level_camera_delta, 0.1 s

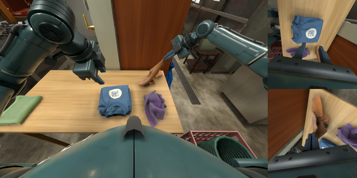R 199 286 506, -51 80 33, 42 56 -72, 2. L -130 237 278, 9 94 34, -3 -34 94, 45. Base. Head 0 49. Camera 1299, 0 75 66, 100 0 0

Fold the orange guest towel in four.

R486466500496513500498 L500500500 B500500500 E500500
